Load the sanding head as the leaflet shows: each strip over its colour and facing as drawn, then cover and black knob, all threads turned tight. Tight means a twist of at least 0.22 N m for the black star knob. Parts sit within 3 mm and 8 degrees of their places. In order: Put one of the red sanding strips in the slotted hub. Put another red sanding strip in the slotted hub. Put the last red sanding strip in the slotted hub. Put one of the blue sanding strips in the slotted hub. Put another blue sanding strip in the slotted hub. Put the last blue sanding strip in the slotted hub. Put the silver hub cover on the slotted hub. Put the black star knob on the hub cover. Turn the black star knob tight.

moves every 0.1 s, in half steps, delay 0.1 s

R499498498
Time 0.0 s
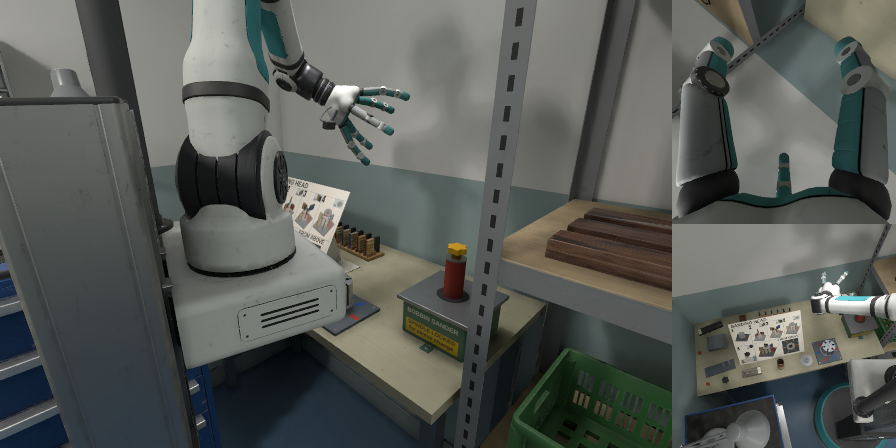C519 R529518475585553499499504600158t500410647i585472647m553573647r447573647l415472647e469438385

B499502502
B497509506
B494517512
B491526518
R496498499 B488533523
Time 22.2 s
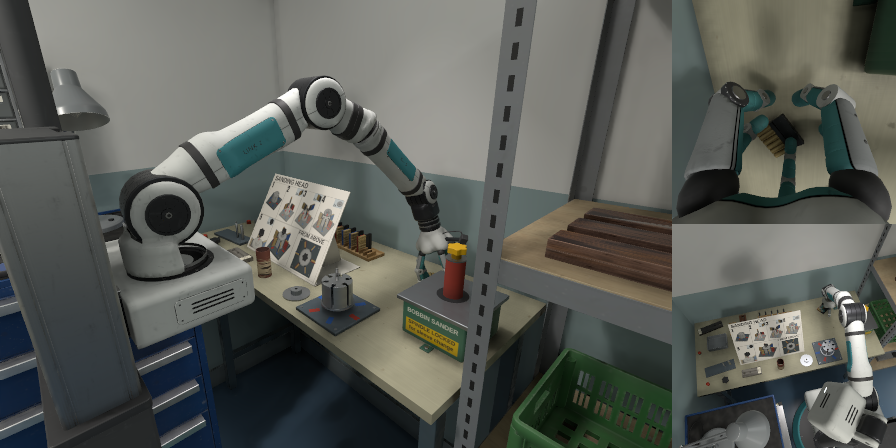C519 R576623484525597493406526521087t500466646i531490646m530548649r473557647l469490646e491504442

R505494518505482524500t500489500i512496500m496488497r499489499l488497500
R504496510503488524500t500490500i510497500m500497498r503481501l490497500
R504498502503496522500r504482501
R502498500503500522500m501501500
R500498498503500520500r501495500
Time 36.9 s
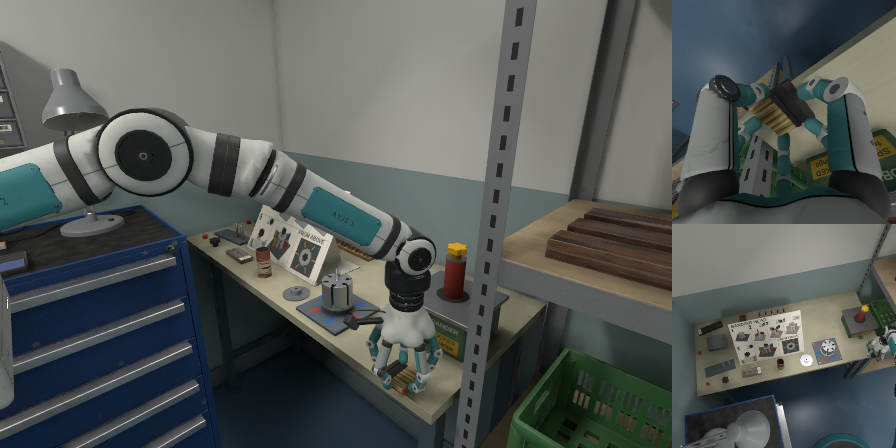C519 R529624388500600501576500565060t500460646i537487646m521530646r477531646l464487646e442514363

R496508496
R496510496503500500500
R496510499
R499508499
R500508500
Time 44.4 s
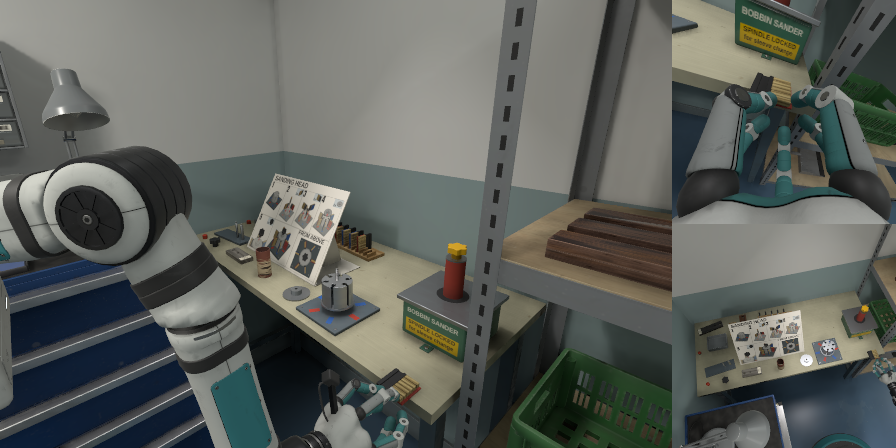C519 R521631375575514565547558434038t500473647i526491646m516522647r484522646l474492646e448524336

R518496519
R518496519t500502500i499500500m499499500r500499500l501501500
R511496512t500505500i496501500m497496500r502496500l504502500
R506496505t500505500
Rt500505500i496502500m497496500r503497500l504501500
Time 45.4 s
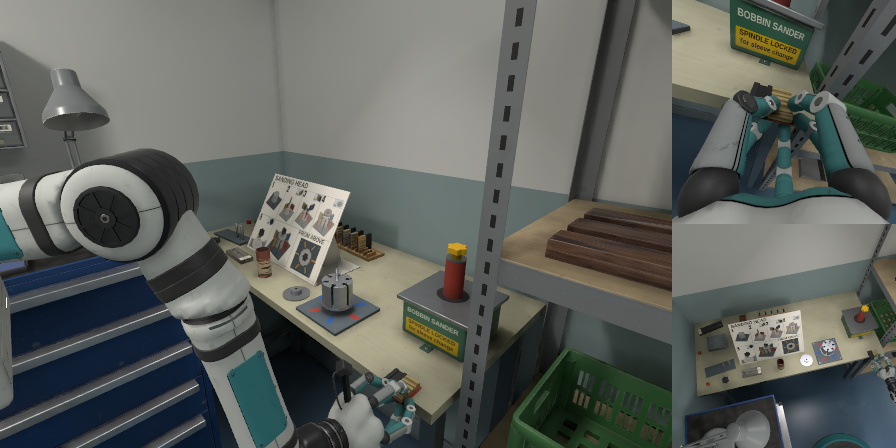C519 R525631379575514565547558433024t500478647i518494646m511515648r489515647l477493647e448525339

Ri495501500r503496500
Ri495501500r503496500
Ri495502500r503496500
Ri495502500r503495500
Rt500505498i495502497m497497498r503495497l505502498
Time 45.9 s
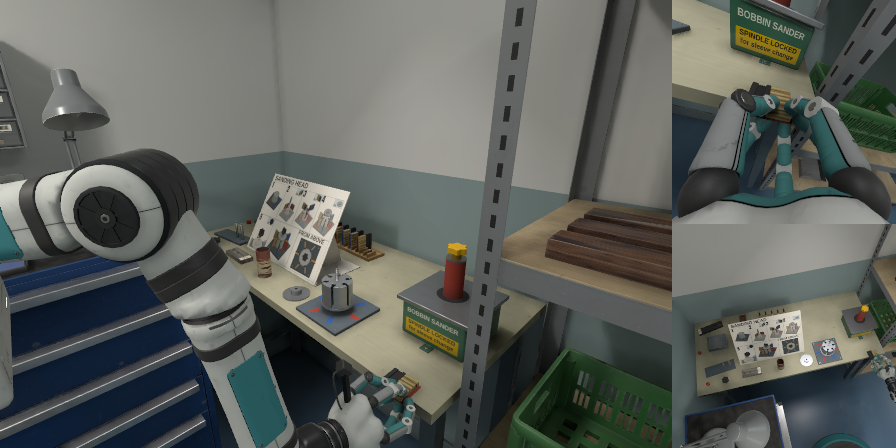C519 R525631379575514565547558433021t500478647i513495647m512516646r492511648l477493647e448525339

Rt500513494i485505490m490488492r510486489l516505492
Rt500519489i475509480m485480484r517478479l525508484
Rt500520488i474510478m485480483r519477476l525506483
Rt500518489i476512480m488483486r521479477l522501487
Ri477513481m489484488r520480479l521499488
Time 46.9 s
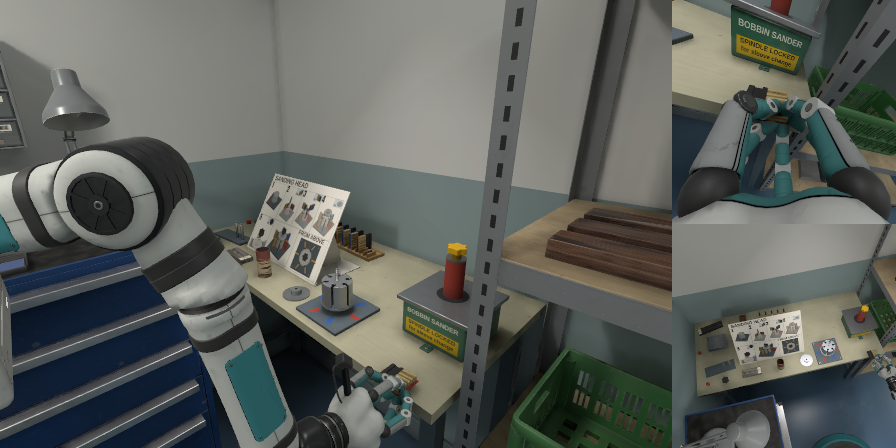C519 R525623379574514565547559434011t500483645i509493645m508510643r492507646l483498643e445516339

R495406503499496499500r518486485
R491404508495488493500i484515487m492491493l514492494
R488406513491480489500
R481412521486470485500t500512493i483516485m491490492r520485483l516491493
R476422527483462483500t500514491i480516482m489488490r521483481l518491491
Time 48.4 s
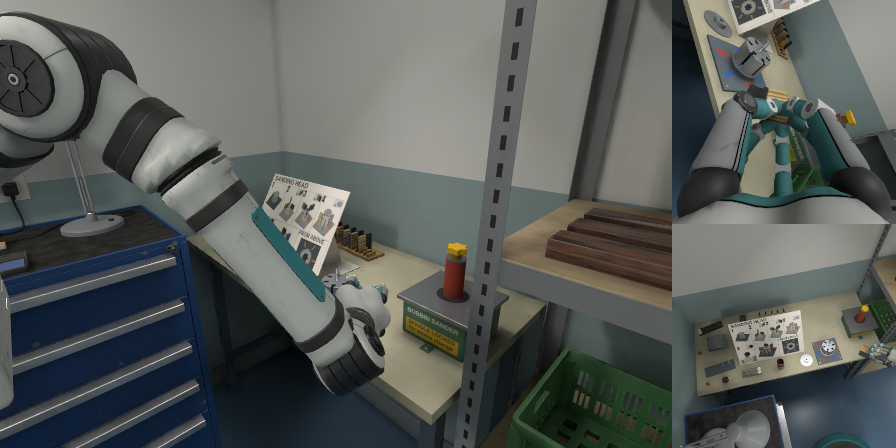C519 R509590400506528596600498494011t500483645i509494645m508510643r492507645l484497644e437497341

R475498537485456468500
R475498537485456468500t499517489i478521478m486485487l521486489
R475496537485456468500
R475496537487456467500
R475496537488456465500t499517490i478521478r526482476
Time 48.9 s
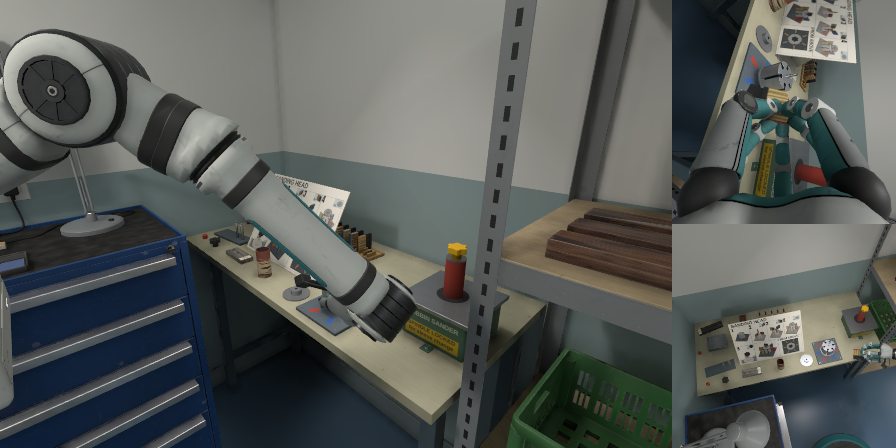C519 R502590410478543588589471536011t500483645i509494645m507510643r492507645l484497644e437498348

R475496537490456467500
R475496537490454467500
R475496537490454467500
R477496538490456467500
R477496538491456468500t499517489i478522477m486485486r527483475
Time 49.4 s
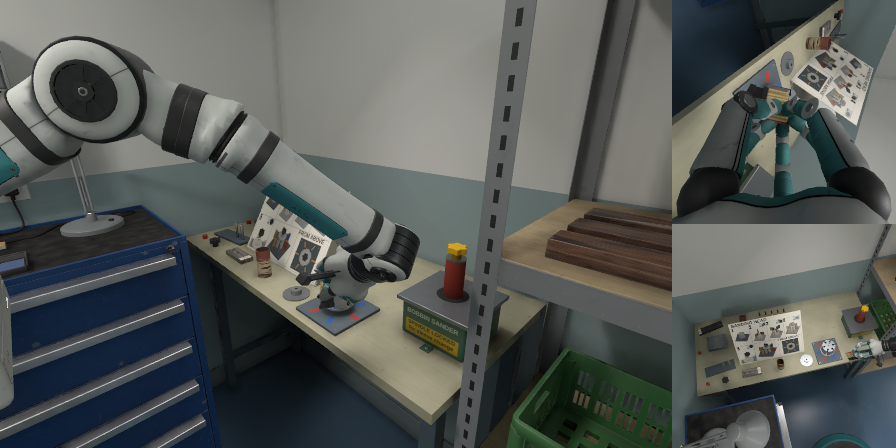C519 R495590419461561570554454570011t500483645i509494645m507510643r492507645l484497644e435497358

R475496537491456468500t499517489
R475496537492454466500t499517490i478523477
R474494538492454466500t499516490
R474494538492454466500t499516490
R475494537492454466500t499516490r528483475
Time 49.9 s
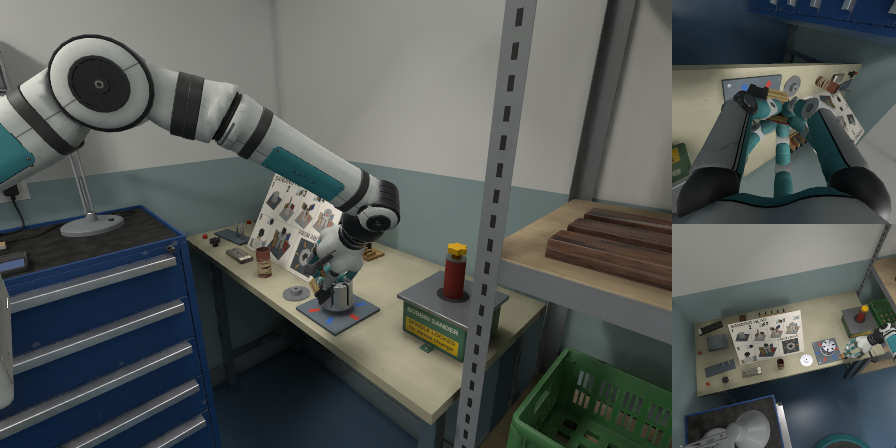C519 R489590429458578547505450587011t500483645i509495645m507510643r492507645l484497644e430494368

R478496537492454466500t499516490
R477494538491454468500t499516490
R475494537491456468500t499516490
R475494537492456466500t499516490
R477494535494454468500t499516490
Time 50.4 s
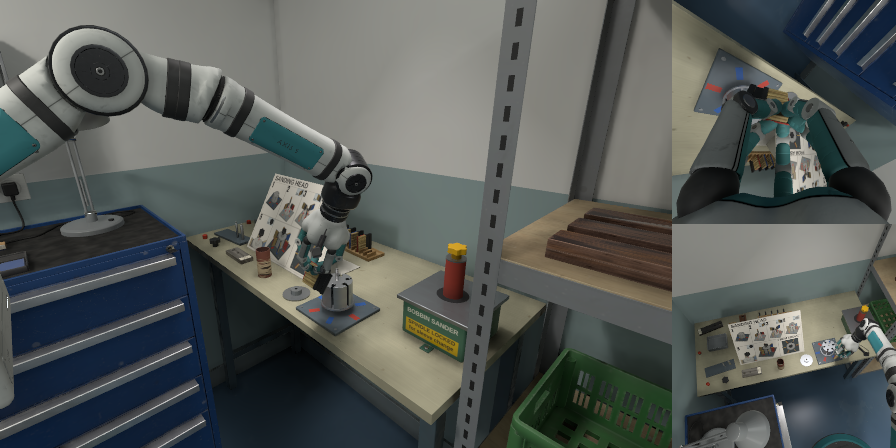C519 R484590439469592524455463581011t500483645i509495645m507510643r492507645l484497644e422490377

R477496535493454469500t499516490
R478496534493456469500t499516490
R481496531491460471500t498516490
R483494528491464474500t498516490
R487494523495470479500t498516490
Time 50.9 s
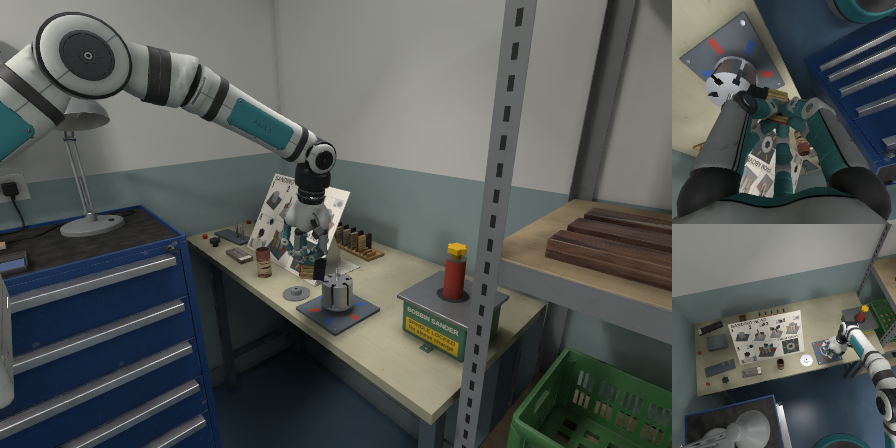C519 R479590448489599508419486557011t500483645i509495645m507510643r492507645l484497644e413485384

R491496516496476483500t498516490
R495494509498484487500t498516490
R498494506498490490500t498516490
R501500501498494496500t498516490m487485487
R506508500t498516490
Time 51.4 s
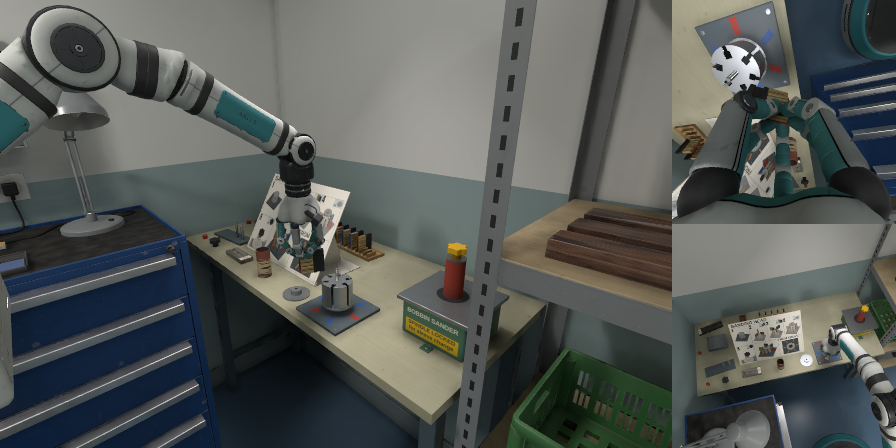C519 R478589452501600504410499543011t500483645i509495645m507510643r492507645l484497644e409484386

R507518498t498516490
R504524498t498517490
R503520497t498517490
R501512496t498516490
Rt498517490
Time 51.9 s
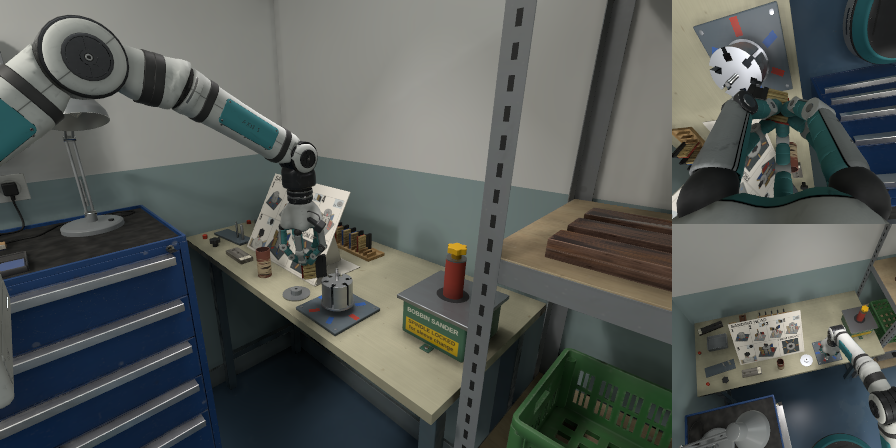C519 R479594452500600504409499542011t500483645i509495645m507510643r492507645l484497644e411486387

Rt498517490
Rt498517490
Rt498517490
Rt498517489
Rt498517489
Rt498517490
Rt498517490
Rt498517490
Rt498517490
R501498496t498517489
Rt498517489
Rt498517489
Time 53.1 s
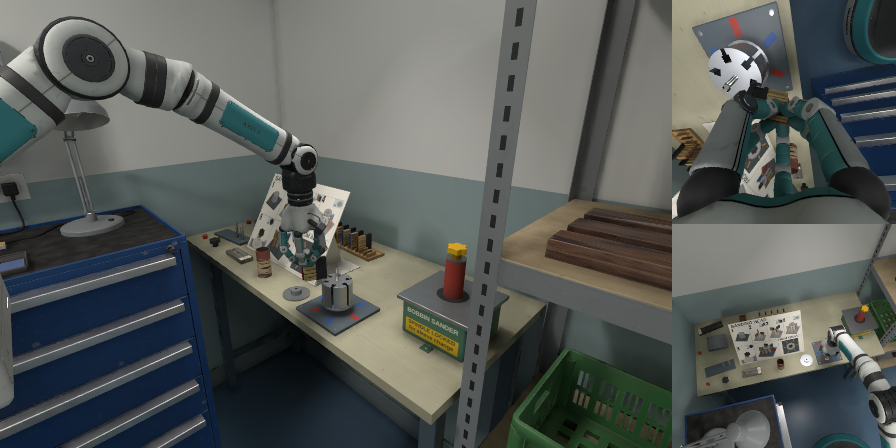C519 R479594452500600504409499542011t500483645i509495645m507510643r492507645l484497644e411486387

Rt498517489
R501500499503502500500t498517490
R505502497504506501500t498517490
R508504494506506502500t498517490m487485488
R505506494t498517490
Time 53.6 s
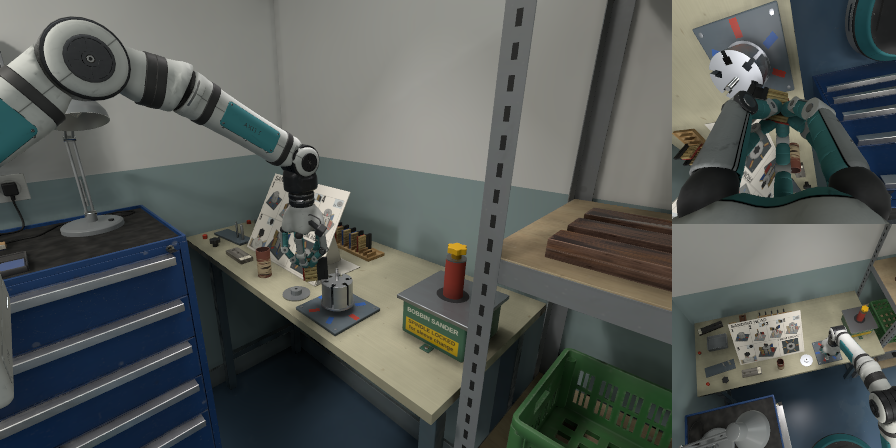C519 R480595452500600506411497545011t500483645i509495645m507510643r492507645l484497644e412487386

R501506496t498517489
R497506497t498517489m487485487
R497508497t498517489
R500508497t498517490
R500506497t498517490
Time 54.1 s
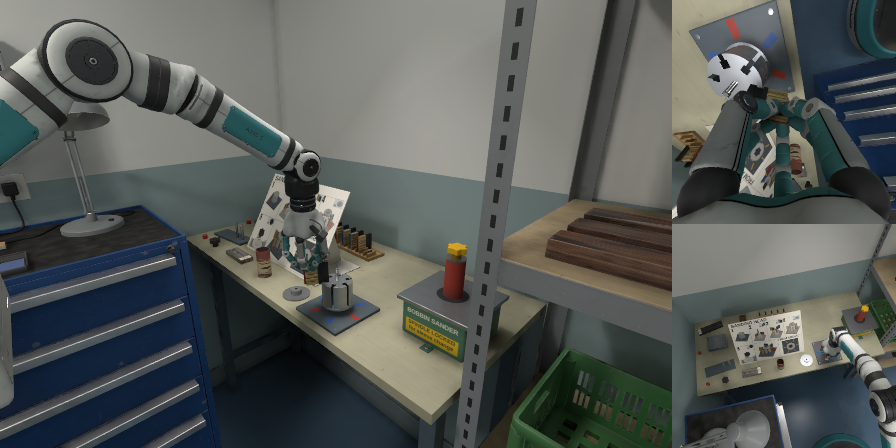C519 R480598451499600507411496545011t500483645i509495645m507510643r492508645l484497644e413488387

Rt498517490
Rt498517489
Rt498517489
Rt498517489
R501502499t498517489
R501512499t498517489
R500524497t498517489r528483475
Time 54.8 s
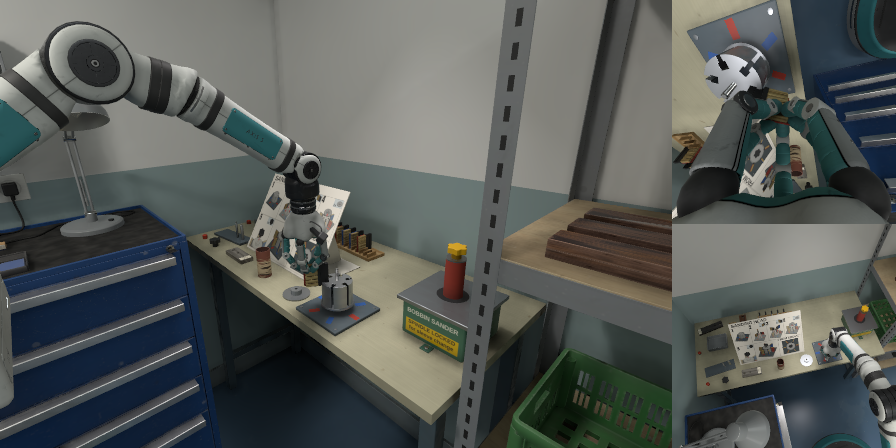C519 R480599451499600507411496545011t500483645i509495645m507510643r492508645l484497644e413488387

R500536497t498517489
R500544497t498517489
R500544497t498517490
R500534497t498517490
R500520497t498517490
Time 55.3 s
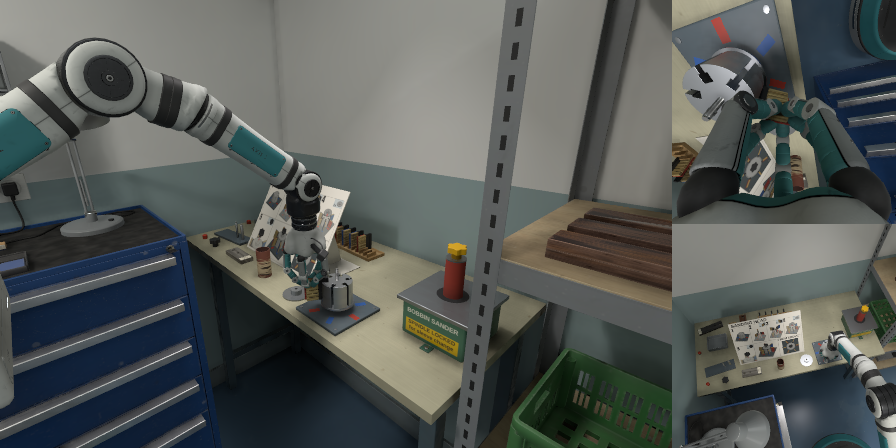C519 R480610451499600507411496545011t500483645i509495645m507510643r492508645l484497644e416493389

R500510497t498517489
Rt498517489
Rt498517489
Rt498517490
Rt498517490
Rt499510494i483513486m492491493r517486485l514494494
R500500497t500502499i497503498m499498499r504498498l502499499
Rt500499500i501500500m500501500r500501500l500499500
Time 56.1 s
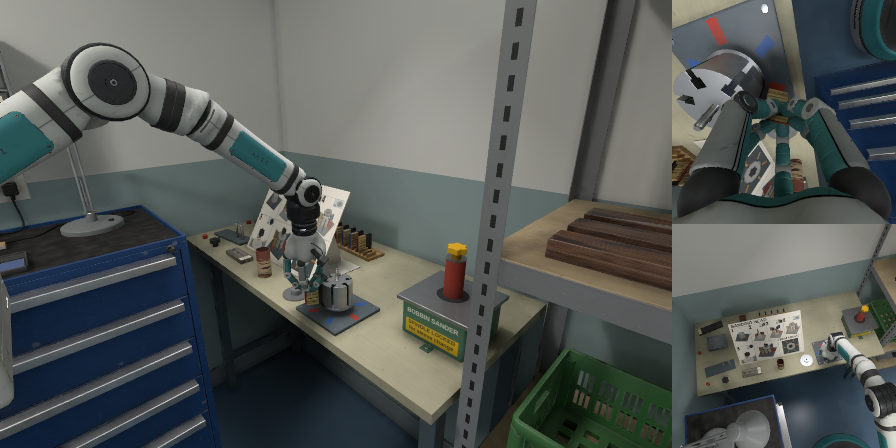C519 R480611451499600507411496545013t500482645i509494645m508511644r491508646l483498644e416494390

Rl500499500
R501494499t500499500i501501500m500500499l500498500
R501484499i501501500m501501500r500500499l500498500
R500468497t500496500i504500500m503503500r499503499l497497500
R500442497t500492500i512498500m506508501r495509499l492494501
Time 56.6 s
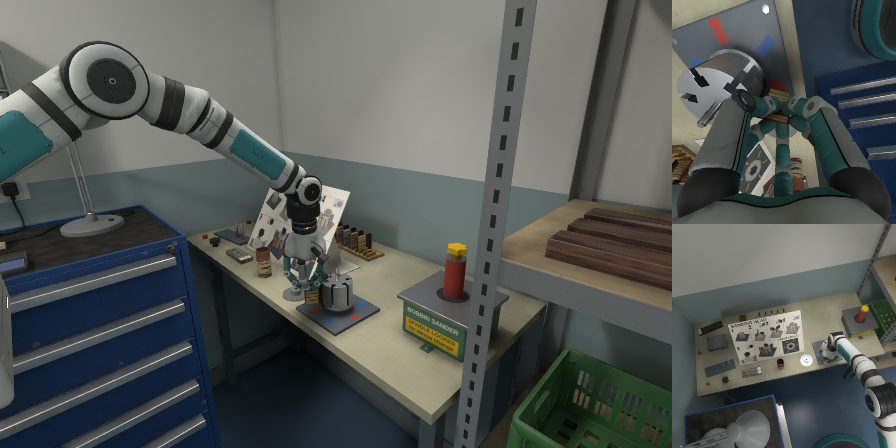C519 R480608451500600507411496545018t500479646i512494646m509513644r490510646l480497644e415492389

R500424497t500490500i514498500m506508502r493512500l490493501
R500420497t500494501i510498501r495509501l493495502
R499432499t500499501i505499501m502503502l498499501
R499454499t500503501l501501501
R500476497l503501501
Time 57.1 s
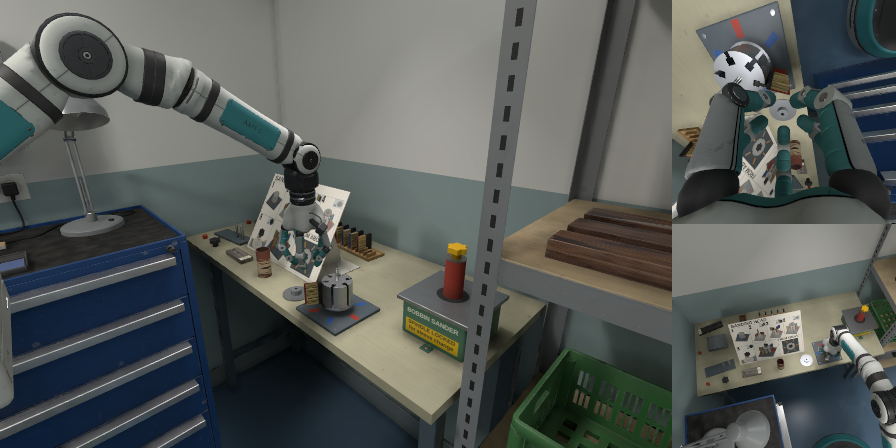C519 R480591451500600507411497545037t500472647i524492646m515521646r484521646l472491646e411485385

hold
R500496497l502500500
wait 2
B501500500
B504500500
B510500500
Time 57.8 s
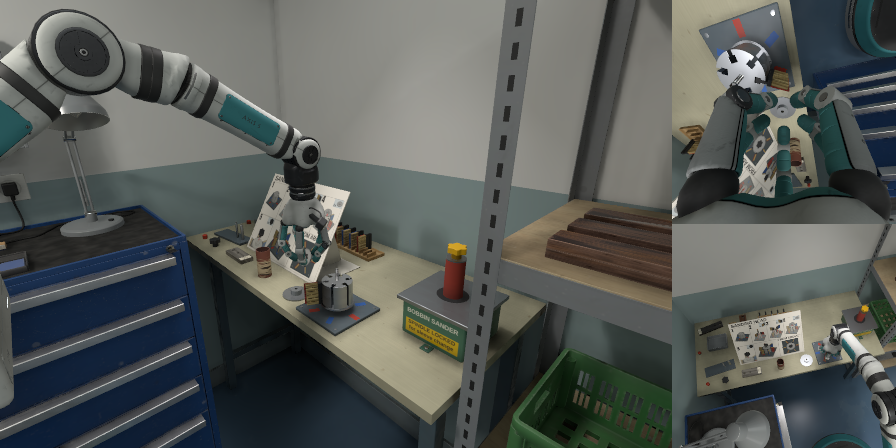C519 R480590451500600507411496545036t500474647i525492646m515521647r484521646l475492647e412485386

B517500500
B524501500
B529501500
B534501500
B538500500
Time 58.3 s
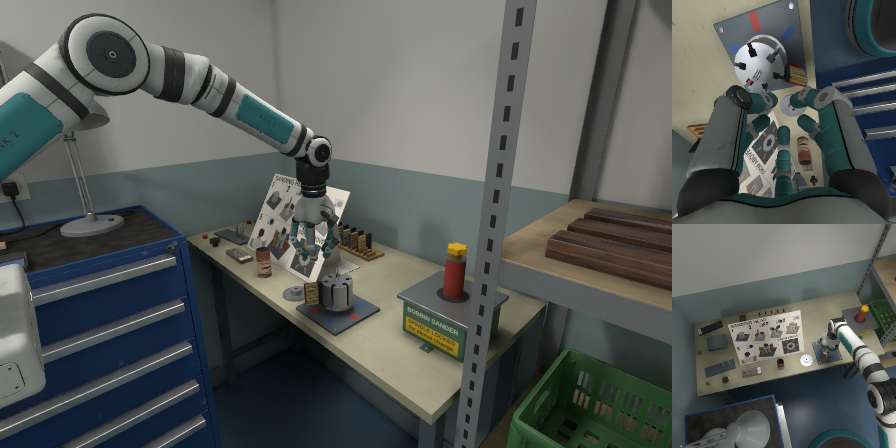C519 R489590459500600507411496545036t500474647i525492646m515521647r484521646l475492647e421485395

B542501500
B546501500
B549501499
B550501499
B551501500
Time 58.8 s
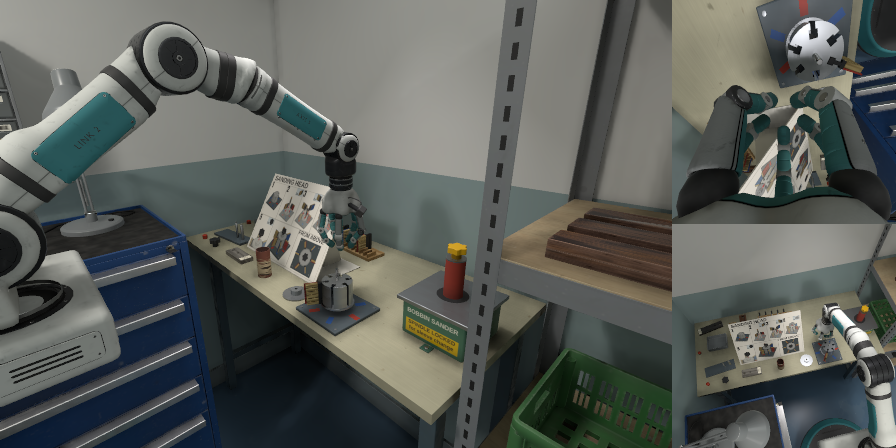C519 R507590475500600507411496545036t500474647i525492646m515521647r484521646l475492647e440485411

B551501500
B551501500
B550501500
B548501500
B544501500
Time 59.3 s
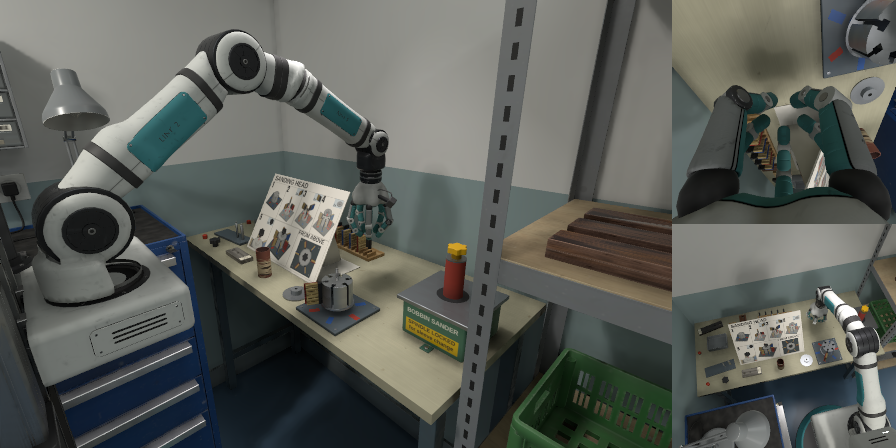C519 R527590494499600507411496545036t500474647i525492646m515521647r484521646l475492647e459485429

B540501500
B536501500
B532500499
R500498497 B526500499
B520500500
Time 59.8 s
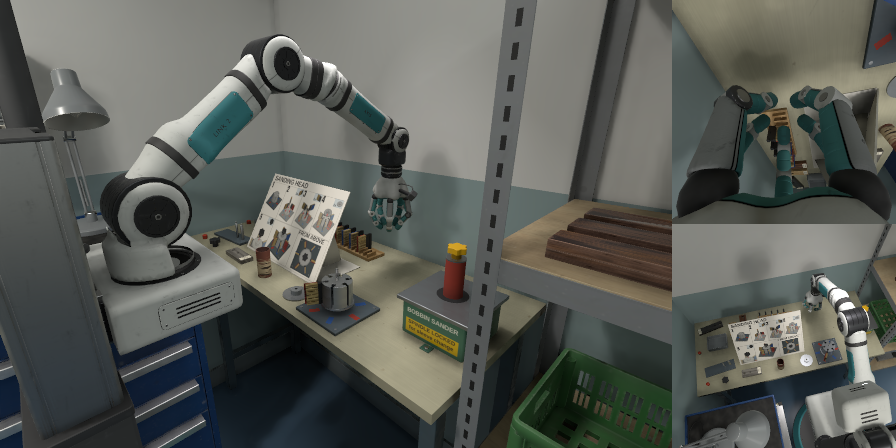C519 R541590507500600507411496545036t500474647i525492646m515521647r484521646l475492647e473485441

B514501500
B508500500
hold
hold
hold
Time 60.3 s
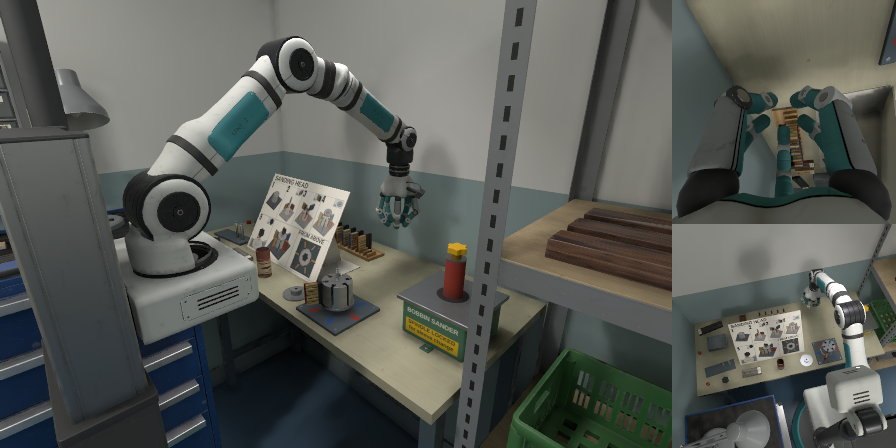C519 R545590510500600507411496545036t500474647i525492646m515521647r484521646l475492647e476485444

hold
hold
hold
hold
R496498502499498499500
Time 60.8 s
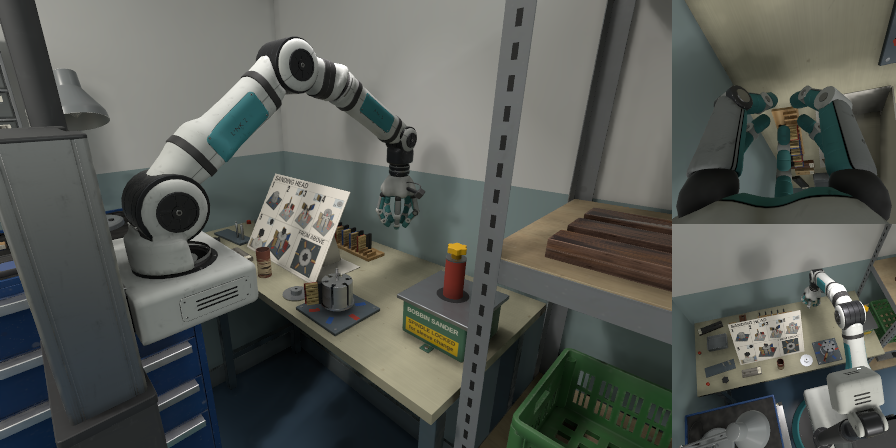C519 R545590510499600507411496545036t500474647i525492646m515521647r484521646l475492647e476485444

R489498509496496499500
R474498530493488499500
R459498549490480499500
R441500570493472499500
R429500584496466499500
